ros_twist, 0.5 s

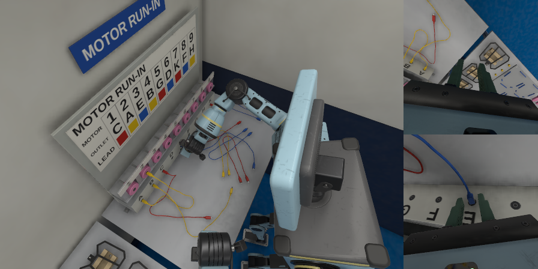R 563 -335 864, 40 -41 -82, 31 90 -30, 30. L 362 203 1143, 9 2 -100, -15 99 0, 30. Base. Camera 355 273 1910, 10 -56 -83, -99 -17 -1

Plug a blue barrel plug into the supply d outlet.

right_twist: {linear: {x: -0.180, y: -0.003, z: 0.086}, angular: {x: 0.07, y: -0.03, z: -0.47}}
right_gripper: {position: 0.030}
left_twist: {linear: {x: 0.000, y: 0.000, z: 0.000}, angular: {x: 0.00, y: 0.00, z: 0.00}}
left_gripper: {position: 0.030}
cmd_vel: {linear: {x: 0.000, y: 0.000}, angular: {z: 0.000}}
